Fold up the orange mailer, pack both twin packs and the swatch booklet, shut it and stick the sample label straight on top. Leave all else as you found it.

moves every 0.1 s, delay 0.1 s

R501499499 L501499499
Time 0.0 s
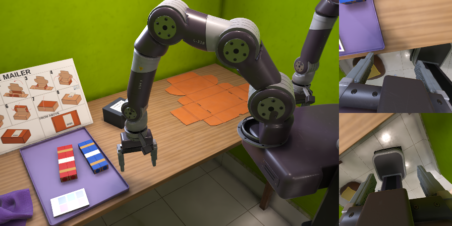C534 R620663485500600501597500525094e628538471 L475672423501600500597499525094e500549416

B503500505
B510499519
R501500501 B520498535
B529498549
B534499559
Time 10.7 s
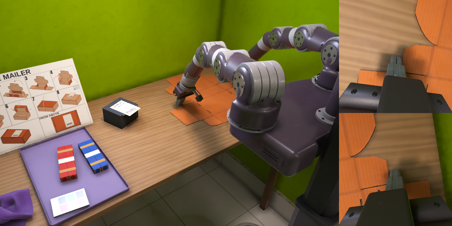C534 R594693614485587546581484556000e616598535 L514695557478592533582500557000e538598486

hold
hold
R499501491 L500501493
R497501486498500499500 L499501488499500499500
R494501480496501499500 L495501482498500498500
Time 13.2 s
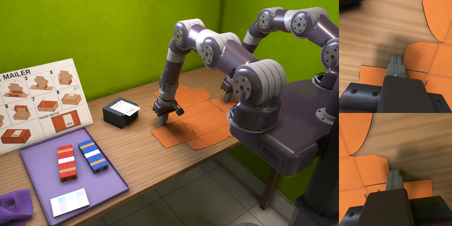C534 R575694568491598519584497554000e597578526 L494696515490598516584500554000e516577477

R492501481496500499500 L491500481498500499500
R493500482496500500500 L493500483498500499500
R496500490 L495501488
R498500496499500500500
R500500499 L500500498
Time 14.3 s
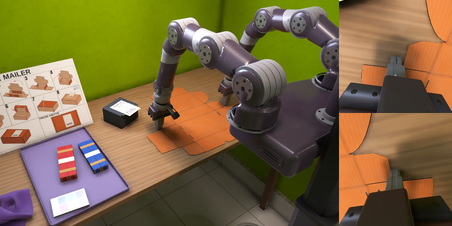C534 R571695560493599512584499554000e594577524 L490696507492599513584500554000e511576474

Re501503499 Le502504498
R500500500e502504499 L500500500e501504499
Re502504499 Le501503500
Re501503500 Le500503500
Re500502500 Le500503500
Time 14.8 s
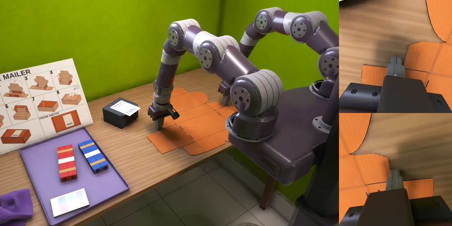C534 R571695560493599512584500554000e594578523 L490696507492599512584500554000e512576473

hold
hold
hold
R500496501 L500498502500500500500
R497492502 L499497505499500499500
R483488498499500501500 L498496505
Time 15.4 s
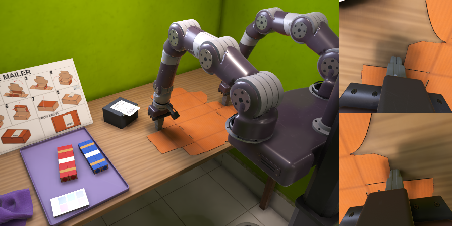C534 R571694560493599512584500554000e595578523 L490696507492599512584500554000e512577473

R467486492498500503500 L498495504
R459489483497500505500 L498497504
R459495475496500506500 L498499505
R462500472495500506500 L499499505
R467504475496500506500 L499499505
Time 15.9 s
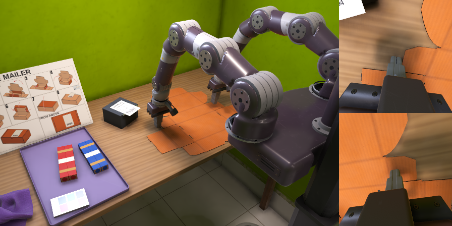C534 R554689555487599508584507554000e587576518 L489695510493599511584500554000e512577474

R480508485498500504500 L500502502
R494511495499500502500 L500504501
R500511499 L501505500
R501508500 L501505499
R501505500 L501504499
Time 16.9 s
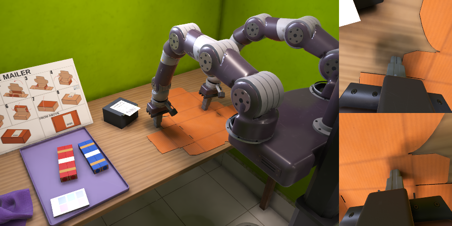C534 R544694548481598504583514553000e583582515 L488696512492599511584500554000e512580474

L508501503
L506498502501500499500
L505493502502500497500
L506484503504499493500
L509478504507499489500
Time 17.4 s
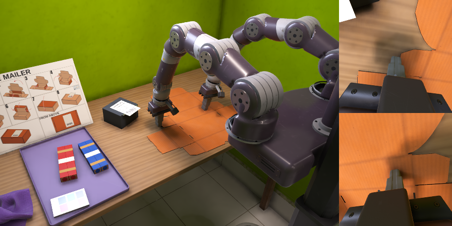C534 R544694549481598504583514553000e583582516 L490694513495599513584497554000e513578475

L514475508510500486500
L520476513511500484500
L527481518508500488500
L530487522505500494500
L531496523502501497500
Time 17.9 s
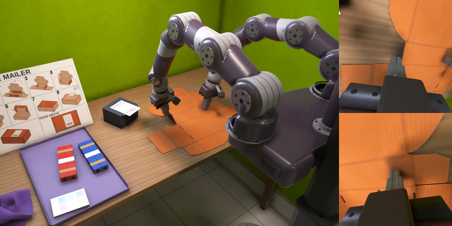C534 R544694549481598504583514553000e583583516 L500682519516595527580471552000e511570471

L530507522500500499500
L524518517496500505500
L516524512493500510500
L510523508494500509500
R502505500 L506518506496500506500
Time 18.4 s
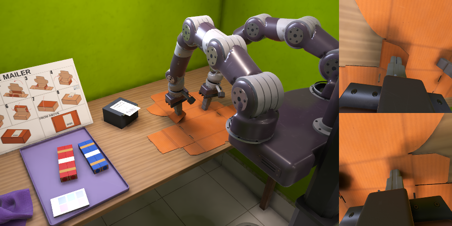C534 R544694549481598504583514553000e583583516 L513690527509597521583481553000e523575479

R510494506501500499500 L503513503498500503500
R522484514502500498500 L501508501
R535485524504500496500
R544495531505500494500
R546503533505500494500 L502505499
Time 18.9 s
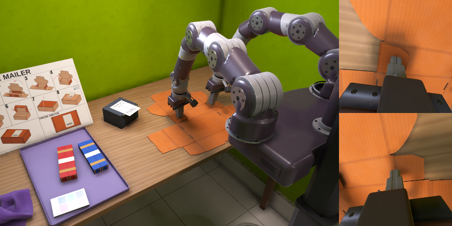C534 R556689556486599507584508554000e588577518 L514694528504598519583486554000e526579481

R542508529504500495500
R526511517503500496500
R510511506
R502510501
R500507500
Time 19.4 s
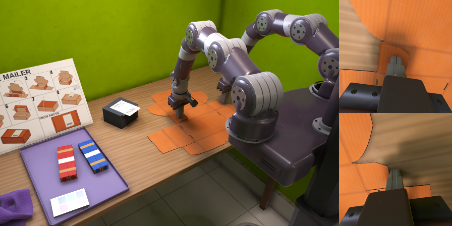C534 R570695565492599512584500554000e595580524 L514694528504598519583486554000e526579481

hold
R501505500 L502505499500500500500
hold
hold
R499503498 L502506499
R497502497 L502508499
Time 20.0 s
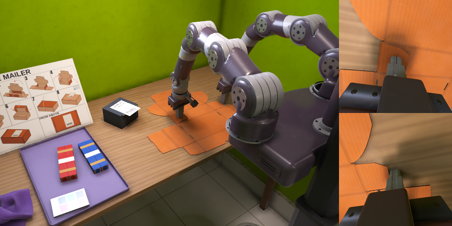C534 R570695565493599512584500554000e595581524 L514694528504598519583486554000e526580481

R495502496
R494501495
R495497496499500502500
R496492497498500503500
R495484496495500506500 L502508499
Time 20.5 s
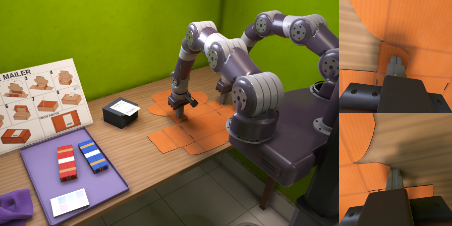C534 R569694564492599512584500554000e594581524 L514694528504598519583486554000e526580481

R493478494492500510500
R487476490490501514500
R481476486489501515500
R475480481491500511500
R470486479495500506500
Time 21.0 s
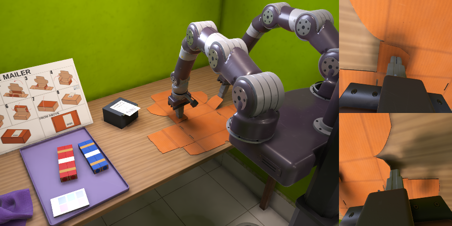C534 R564683561472596499582524552000e600573524 L514694528504598519583487554000e526580481

R469496478498500503500
R471508478500500500500
R478519483504500495500
R485525489508499490500
R490523493507499491500
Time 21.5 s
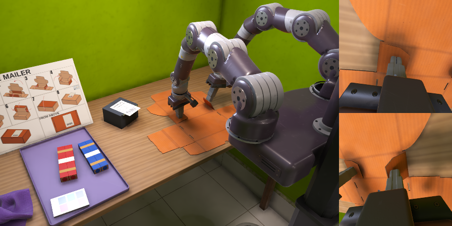C534 R548684551471596498581526552000e590574519 L514694528504598519583486554000e526580481

R494518496505500495500
R497511499 L502504499
R500502500501500499500 L502498499
R507485504 L497484495
R515471509500500500500 L488470489
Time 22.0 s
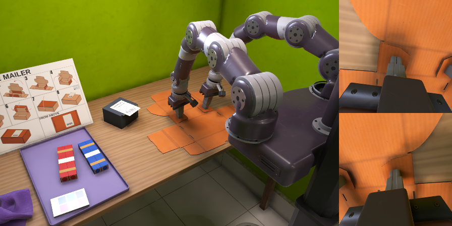C534 R544692549481598504583514553000e583580516 L514694528504598519583486554000e526579481

R528471518 L475470479
R538479521 L467479469
R537490499 L482491460
R532498472 L504500454499500500500
R528502457498500498500 L515504450498500500500
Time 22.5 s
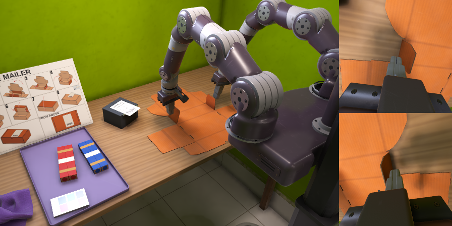C534 R559681554480598504583514553000e594567519 L503683517505598520583485553000e518566473

R523504452495499496500 L517506448496500499500
R517507451492498494500 L517508449491501498500
R513509450489498492500 L517510451486501497500
R511510450488498491500 L518511452484501496500
R511510450489498492500 L519511453484501496500
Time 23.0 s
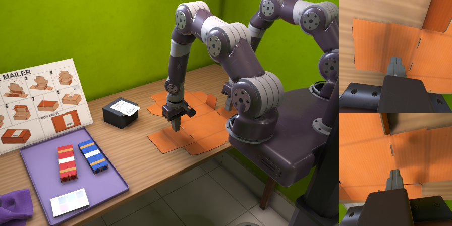C534 R569684528488599493583514553000e592563512 L510686490506600508583490554000e516562469

R511511452489498493500 L518513454485501496500
R510512458490499493500 L516514459487501496500
R506513474494499496500 L510514475492500498500
R503513491e492513503 L504513491e499509502
R501512499 L501510499499500500500
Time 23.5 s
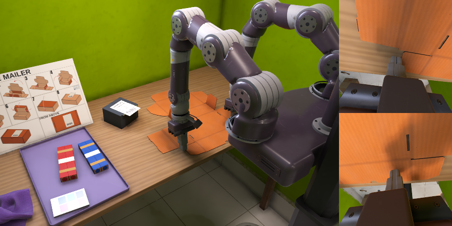C534 R572691506500597476583514554000e585568508 L516693468511598484584499554000e514567471

R501509500 L501507500
R501504499
R501503499
hold
hold
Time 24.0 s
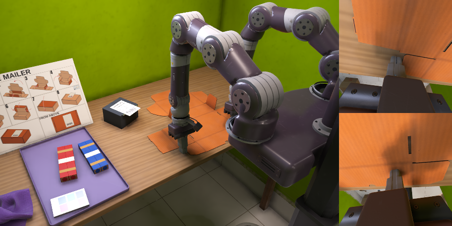C534 R572694506499597476583514554000e584571509 L516696468511598483584500554000e514570471

R501506499 L503503501
R501508499 L506502502
L508502504
R501508499 L508501504
L505497503500500498500
L505492502501500497500
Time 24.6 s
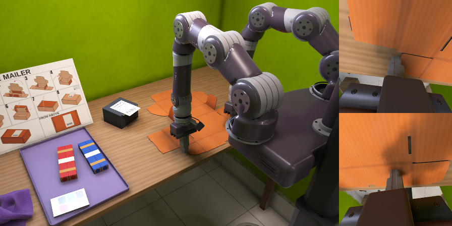C534 R572694506499597476583514554000e584571509 L518696469510598483584501555000e516570473

L506484503504500493500
L508477505507501489500
L513475509510501485500
L520476513512500484500
L526480519509500488500
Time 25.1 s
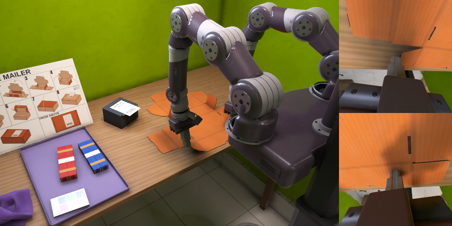C534 R572694506499597476583514554000e584571509 L521687471525596491583484554000e513562467

L530486523505500493500
L531496523
L530507522500500499500
L523518518496500505500
L516524513494500510500
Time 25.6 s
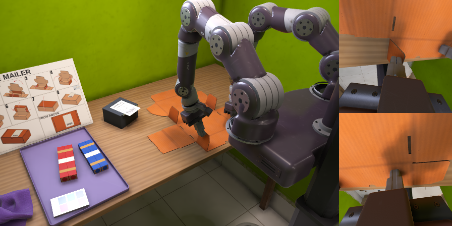C534 R572694506499597476583514554000e584571509 L537683481536593498580470552000e522560471

L510522509494499509500
R503506500 L506518505496499506500
R511495506500500498500 L503513503
R522484514502500496500 L501508501
R535486524503500495500 L501504501
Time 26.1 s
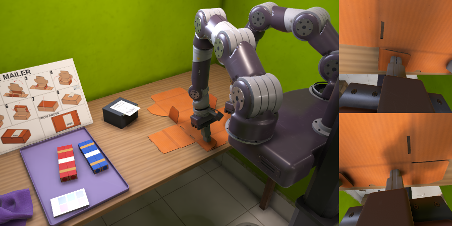C534 R574693507500597476583514554000e585570510 L542694484523597490583486554000e532569479

R544496531504500494500
R546504533504500494500
R541508530504500494500
R525510517
R509511506502499498500
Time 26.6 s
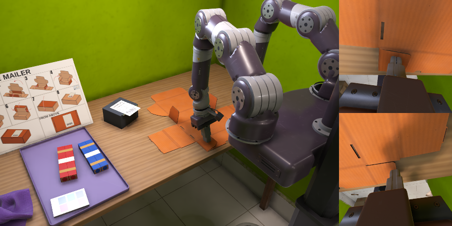C534 R596692521509598481584503554000e598568521 L542694484523597490583486554000e532569479

R501510500
R500507500
R500505500
hold
hold
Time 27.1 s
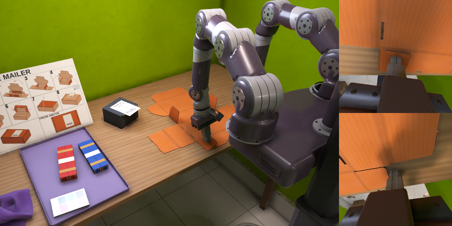C534 R599695522511598483584500554000e598571522 L542694485523597490583486554000e532569479

R498504499 L500506500
R495502497 L500508500
R493502496
R493502495
R495498497499500501500
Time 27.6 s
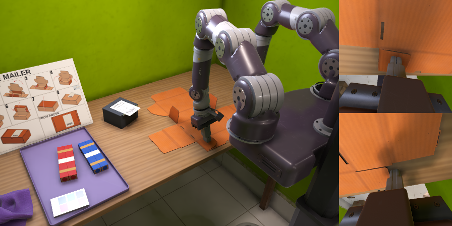C534 R598695522511598483584499554000e597571521 L542694485523597490583486554000e532569479

R497493498498500503500
R496484497495500506500
R493477494492500510500
R488475490489500514500
R482476486488500515500
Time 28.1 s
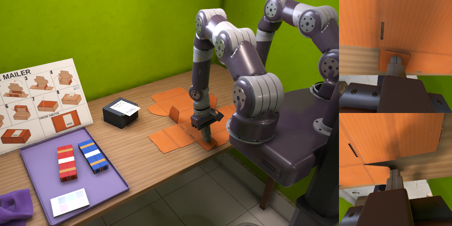C534 R596689521503597477584510554000e601565521 L542694485523597490583486554000e532569479

R476480481491500511500
R471487477495500506500
R468499476
R470512476500499500500
R477522482503499494500
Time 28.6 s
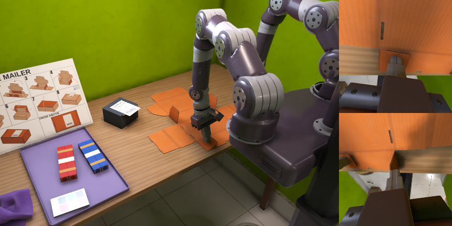C534 R582679512486593467580531552000e599559516 L542694485523597491583486554000e532569479

R484525489507500490500
R489524493507500491500
R494519495505500494500 L501507500
R497511498 L502504501
R500502501 L502498500
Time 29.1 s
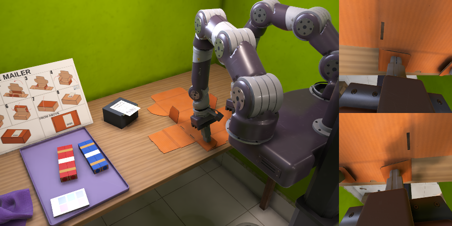C534 R573692506499597475583515554000e584569510 L542694485523597491583485554000e532569479

R506486505 L497485497
R515472509 L489471490
R527472517 L475471478
R534479526500498500500 L462479471
R515489531503486502500 L453490476
